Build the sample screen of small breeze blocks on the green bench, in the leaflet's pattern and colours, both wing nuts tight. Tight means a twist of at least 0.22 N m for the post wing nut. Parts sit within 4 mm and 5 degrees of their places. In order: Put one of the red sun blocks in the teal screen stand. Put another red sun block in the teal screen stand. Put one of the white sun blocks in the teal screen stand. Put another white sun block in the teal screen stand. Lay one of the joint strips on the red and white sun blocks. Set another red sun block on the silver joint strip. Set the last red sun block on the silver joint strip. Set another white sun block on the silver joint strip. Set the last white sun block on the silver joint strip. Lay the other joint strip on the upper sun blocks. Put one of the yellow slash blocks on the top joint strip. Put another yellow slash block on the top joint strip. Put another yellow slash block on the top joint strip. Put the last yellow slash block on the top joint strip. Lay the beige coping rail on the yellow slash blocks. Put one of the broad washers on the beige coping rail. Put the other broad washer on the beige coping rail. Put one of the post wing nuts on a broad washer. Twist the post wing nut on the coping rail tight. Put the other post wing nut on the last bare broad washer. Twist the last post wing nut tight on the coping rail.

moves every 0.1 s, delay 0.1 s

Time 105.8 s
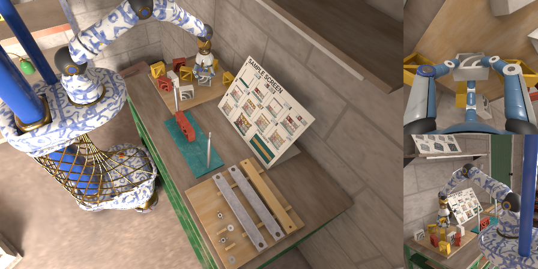C554 R504725514501600505426498568045t500467647i530512647m477515648e445616478

Rt500497500i503502500m499501499
Rt500497500i503502500m498501499
Rt500491500i506506500m491505499
Rt500491499i505507499m487506499
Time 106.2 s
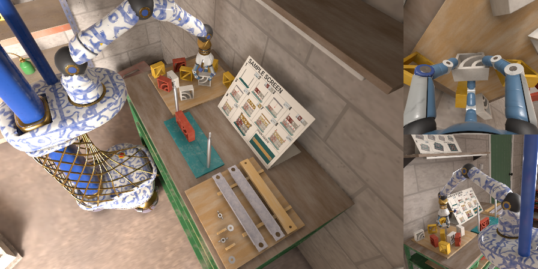C554 R504726514501600505426498568052t500464647i533514647m476516648e445616478

Rt500495499i502505499m490505499
Rt500500499
R500498500t500502500i499501500
R500489500m499500500
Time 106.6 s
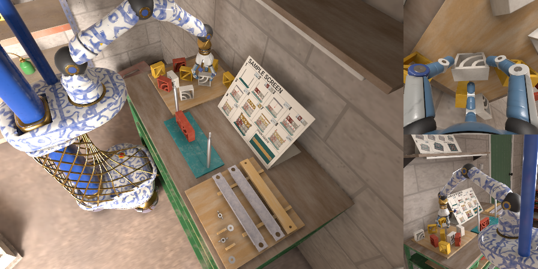C554 R504726514501600505426498568067t500457646i536520646m465521647e446616478

R500479500500501500500
R499474500500506500500
R500475500500513500500
R500484501500524500500
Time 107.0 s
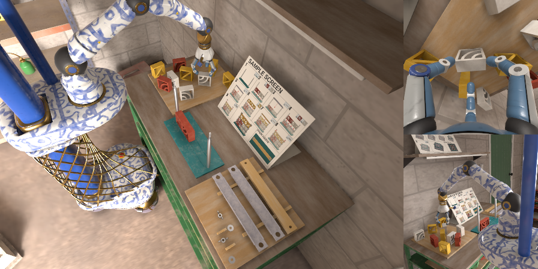C554 R503717514502600505431498572067t500459646i536520647m464521647e443611477

R500493501500533500500
R500498501500536500500
R501498501500537500500
R501498501500537500500
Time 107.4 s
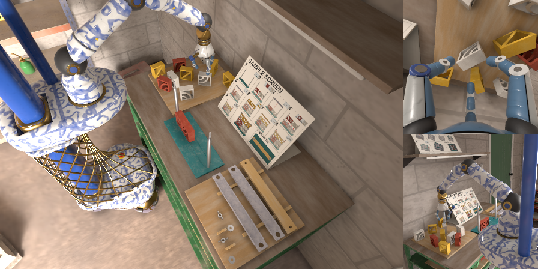C554 R504714515504600504474497596067t500459646i536520647m464521647e440609480

R500498502500537500500
R500498502500537499500
R500498501500537499500e492501516
R500498501500537500500
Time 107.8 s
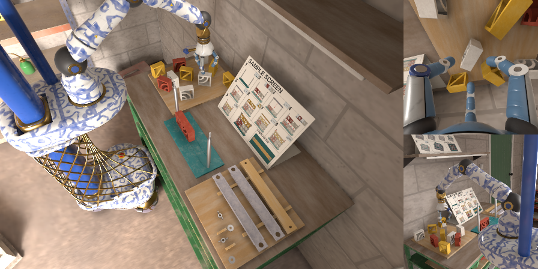C554 R504713515505600501531497595067t500459646i536520647m464521647e437609486

R500498502500537500500
R501498501500536499500
R501498501500537499500
R500498501500537500500
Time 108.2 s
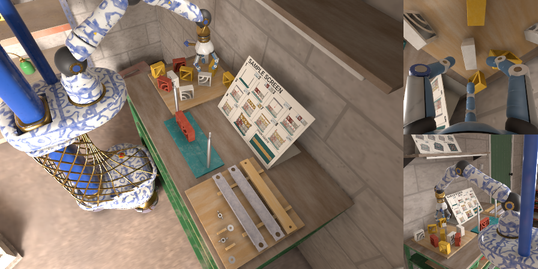C554 R504712516505600498577497564067t500459646i536520647m464521647e434610492

R500498502500537500500
R500498501500537500500
R501498501500537499500
R501498501500537499500
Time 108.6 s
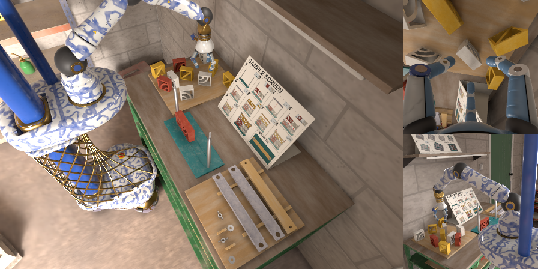C554 R504711516503600496599497511067t500459646i536520647m464521647e433613496

R500499501500537500500
R501498501500537500500
R501500502500536499500
R500508501500530499500
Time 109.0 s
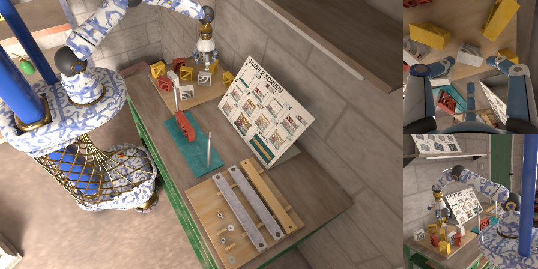C554 R504710517500600495590498456067t500459646i536520647m464521647e432616500

R500516500500522500500
R500519500500512500500
R500516501
R500509500
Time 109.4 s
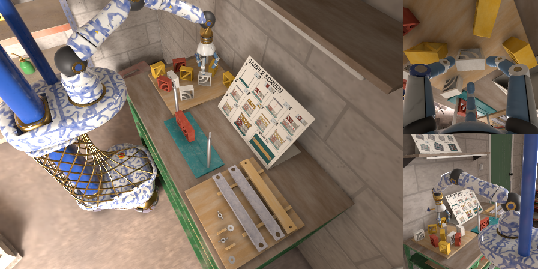C554 R504717517499600495574497432067t500459646i536520647m464521647e433621502

hold
hold
hold
hold
R501508500500496500500e500506503
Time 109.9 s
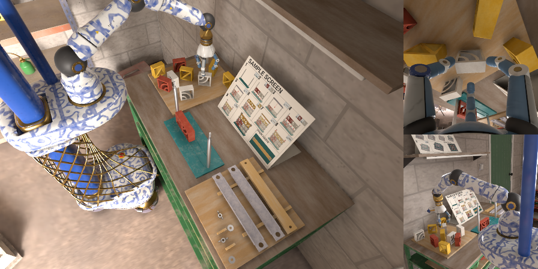C554 R504719517499600495574497433067t500459646i536520647m464521647e434622502

R501515500500493500500
R501515500
R501512499
R500507499
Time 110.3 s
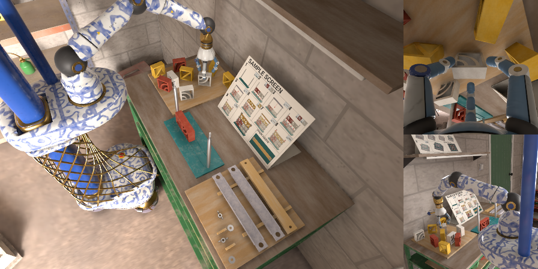C554 R505724517499600495578497437067t500459646i536520647m464521647e434625503

R500502500
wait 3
Rt500509500i492496500m510494501
hold
Rm510494500
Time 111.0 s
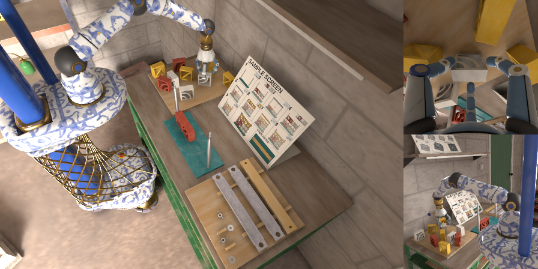C554 R505726517499600495578497437063t500460646i534520647m466520647e435626503

Ri497498500m510494499
Rm509495499
Rt500501500m512493498
Ri498500500m513493497
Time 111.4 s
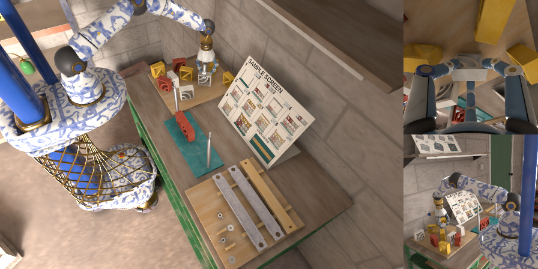C554 R505725517499600495578497437047t500467647i529516647m475514648e435626503

Rt500503500i496500499m514492495
Rt500504500i494501499m516490493
Rt500505500i492503498
Rt500506499i490504498
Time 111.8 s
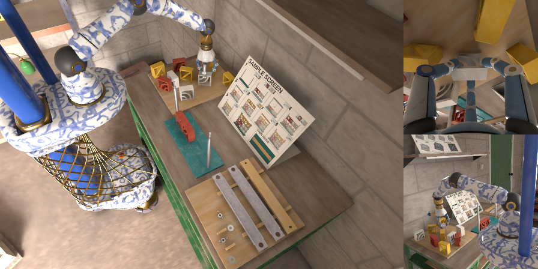C554 R505725517499600495578497437046t500467647i530515647m478513648e435626503

Rt500506498i489505497
R500498500
R500488500
R500475500
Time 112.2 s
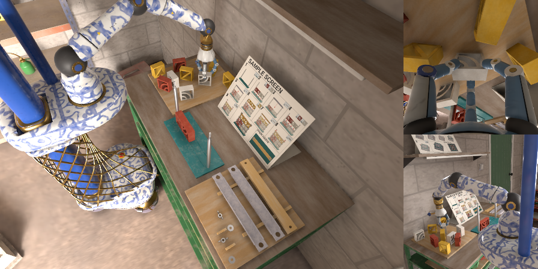C554 R505725517499600495578497437045t500468647i528517646m476514648e435626503

R499459500
R500447497500498500500
R498448482500489500500
R496458464500479501500
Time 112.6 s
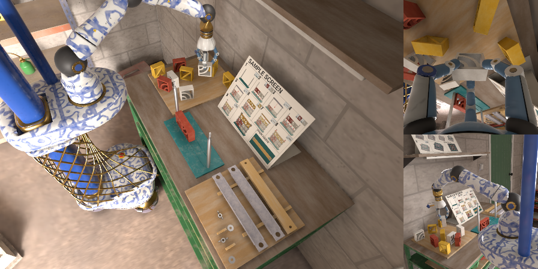C554 R505706516500600495580497440045t500468647i527517646m476514649e431617501

R494472448499470501500
R494484438499464501500
R493491435499462501500
R493495435499461501500
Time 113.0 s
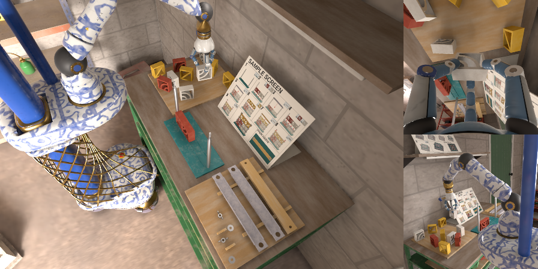C554 R503695492503600496599497484045t500468647i527517646m476514649e428600489

R492499435499461501500e500482465
R492503434500462501500
R493505435500462501500
R493505435499461501500
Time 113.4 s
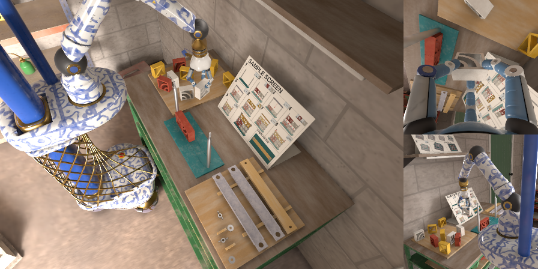C554 R500696463505600498591496542045t500468647i527517646m476514649e427591472

R492505435499461501500
R492505435499462501500
R493505434500462500500
R493505436500462500500
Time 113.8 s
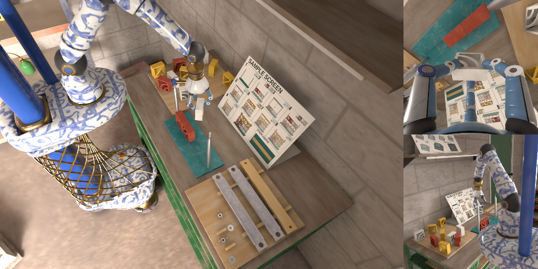C554 R497698434505600500552497585045t500468647i527517646m476514649e429589453

R494508443499466500500
R495512454499472500500
R496520471500482500500
R497528486500491500500
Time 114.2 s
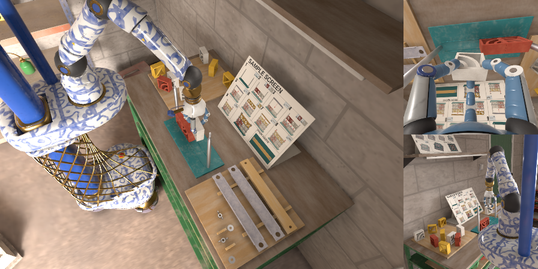C554 R495703411505600503507497600045t500468647i527517646m476513649e431592436

R498531497
R499531501e514514499
R499526501
R499518501
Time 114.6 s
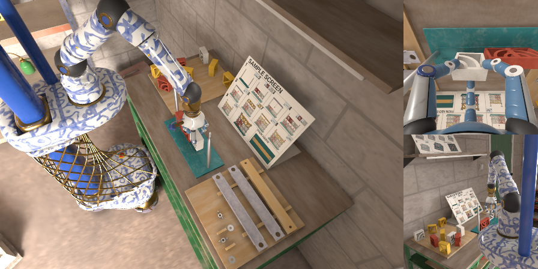C554 R494717409505600503502497600045t500468647i527517646m476513649e436598432

R499509501
hold
hold
hold
R500499500500499500500
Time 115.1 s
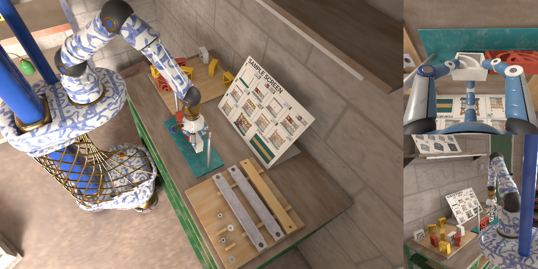C554 R494721410505600503503497600045t500468647i527517646m476513649e438601432

hold
hold
R497503503500499498500
R495507506500498497500
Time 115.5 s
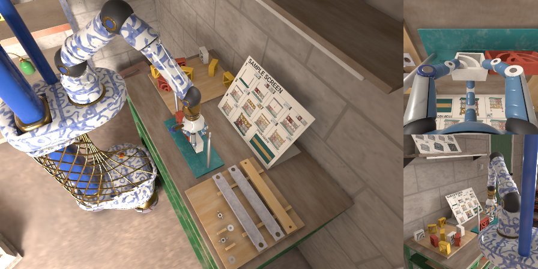C554 R494721410505600503502497600045t500468647i527517646m476513649e438601432

R495507505500499498500
R497506503
R499506501501500499500
R500505501
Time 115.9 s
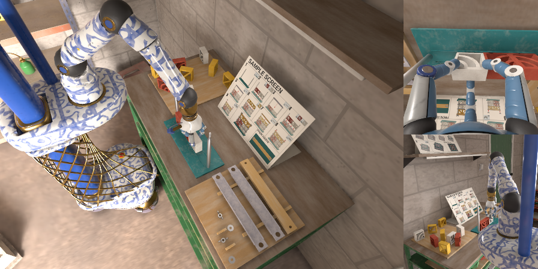C554 R492724412508600503500497600045t500468647i527517646m476513649e438600431

R499503501
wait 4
R500501500t500499500i501499501m503499499
Rt500501500i500500501m501500500
Rt500499500i501501500m499500500
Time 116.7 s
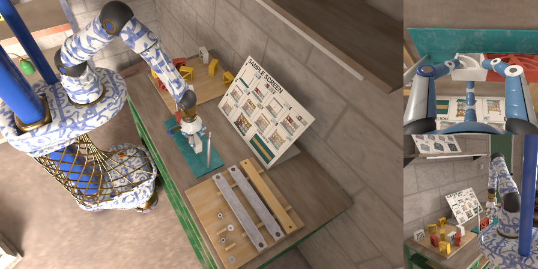C554 R492726412509600504500496600046t500467647i528517646m475513649e438601430

Rt500499500m499500500
Rt500498500i502502500m499501500
Rt500497500i503503500m498501500
Rt500491499i509506500m491506498
Rt500489499i509505500m490507498
Rt500494500i507503500m492505498
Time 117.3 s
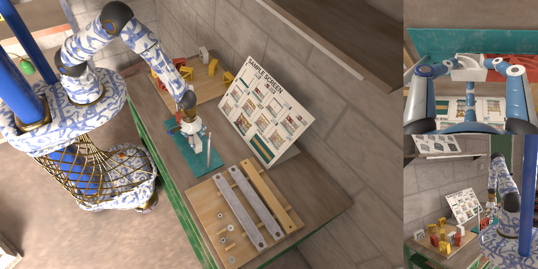C554 R492726412508600504500496600055t500463647i532520646m471515649e439601430

R500498500t500504500i498497500m501500499
R499488501t500505500i497497500
R496480502500499500500t500505500
R483481510500496500500t500500501i499500500m501500500
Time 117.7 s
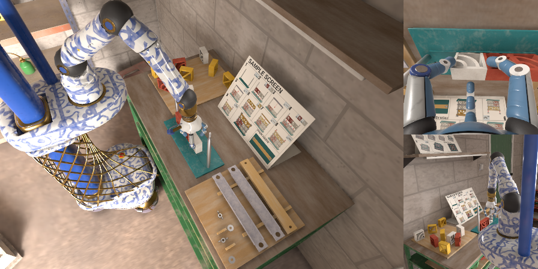C554 R492724412509600504500496600063t500460646i535520646m466519647e437600430

R468488519500493501500t500506499i493496499m508496498
R455492526499491501500t500502500i499499501m501500500
R447493531500490501500t500505499i496498500m505497499
R444494533500489501500t500499501i501500501m497502501
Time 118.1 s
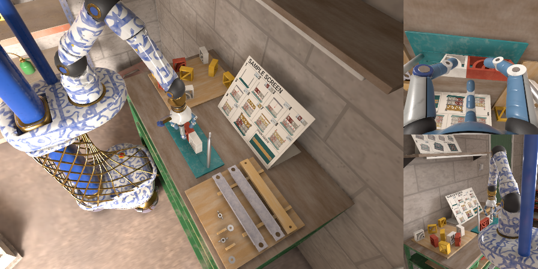C554 R479718419508600503491497600054t500465646i531518646m471517646e428590434

R444494533500489502500t500499500
R451494539501488502500
R461494545501487502500t500499500
R479494554500488502500
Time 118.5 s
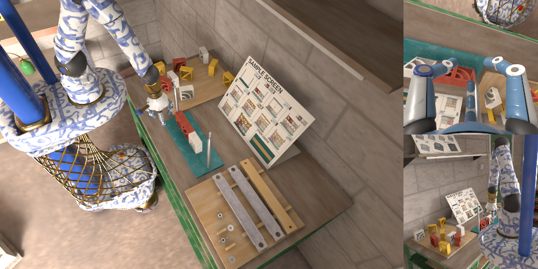C554 R455715435507600504474498596056t500464646i532518647m469518647e414580439

R494494563500488501500
R495495567500488501500
R492495568500489501500
R494495566501489501500e495501531
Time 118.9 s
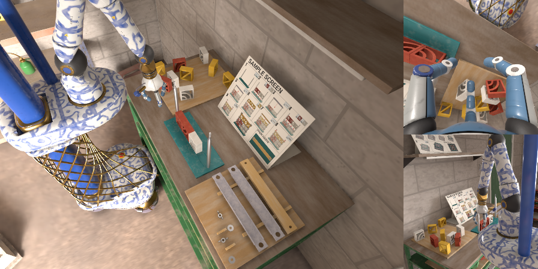C554 R448712461505600504456498590057t500464647i532518647m469518647e409577452

R499495564501489501500e499503528
R505495564500489501500
R509497559500490501500
R509506545501492501500
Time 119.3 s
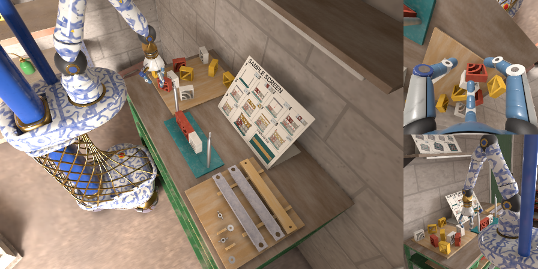C554 R447710489503600504442499581057t500464647i532518647m469518647e408578466

R506515528501495500500
R503518513
R501517504
R500510500501500500500
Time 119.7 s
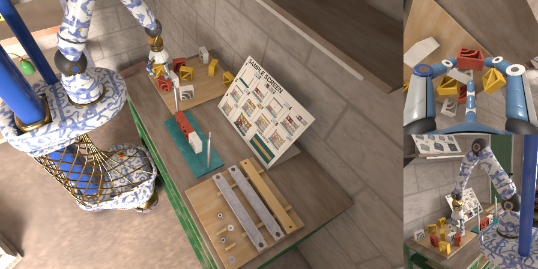C554 R450715503502600504435498576057t500464647i532518647m469518647e414584474

hold
hold
hold
hold
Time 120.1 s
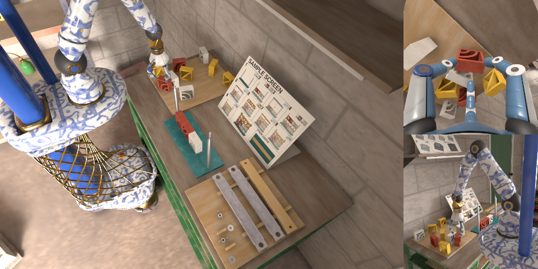C554 R450718503502600505435498576057t500464647i532518647m469518647e416585475

R500506499500504500500
R499512499500507500500
R499512500500505500500
R500510500
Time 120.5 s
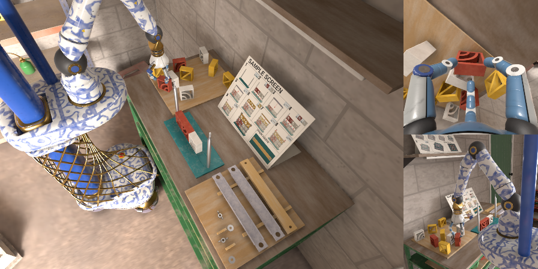C554 R449721503502600504440498580057t500464647i532518647m469518647e418586476

R500509500500501499500
R500508500
hold
hold
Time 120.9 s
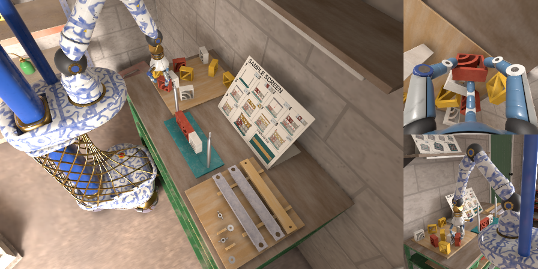C554 R449725503502600504442498581057t500464647i532518647m469518647e420589479

R500500500
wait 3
Rt500508500i493496500m508495500
hold
hold
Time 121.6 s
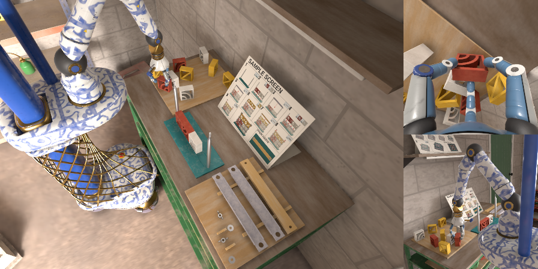C554 R449725503503600504442498581054t500465647i531517647m470518647e420589479

Rt500506500m507496499
Rt500507499m510493498
Rt500509498m513491496
Ri499500500m514490495
